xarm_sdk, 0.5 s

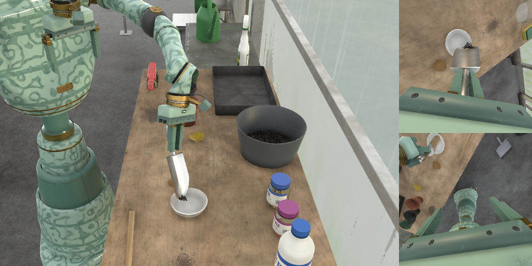R 437 -90 443, 0 0 -100, 0 -100 0, 110. L 635 56 191, 19 -32 -93, 4 -94 33, 16. Camera 1295 -531 872, -56 59 -58, 72 69 1
right.set_servo_cartesian([437.4, -89.5, 442.8, 180.0, 0.1, 0.0])
right.set_gripper_position(850)
left.set_servo_cartesian([634.6, 56.2, 191.4, 160.5, -9.4, 5.6])
left.set_gripper_position(122)

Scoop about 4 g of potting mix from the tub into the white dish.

right.set_servo_cartesian([437.1, -89.4, 442.9, 180.0, 0.0, 0.0])
left.set_servo_cartesian([644.0, 77.3, 182.9, 145.8, 1.0, 18.8])
left.set_gripper_position(72)
